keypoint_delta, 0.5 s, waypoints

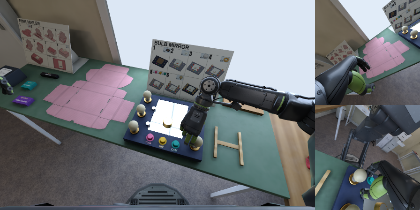R 146 518 243, 0 100 -1, -51 -1 -86, 47, tips 15 16 124, 24 79 125, 6 77 125, -10 40 66, -22 39 59. L -482 303 264, 1 100 1, -19 1 -98, 45, tips 15 -16 125, 24 -77 125, 6 -77 125, -10 -40 66, -22 -39 59. Base. Head 0 52. Camera 612, 0 79 62, 100 0 0

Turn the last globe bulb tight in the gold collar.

R524500466498501496503501504t501501500i500498501m500500500r500500500l500500500 L501499500500501505499501496t500500500i500500500m500501500r500500499l500500500 B500500500
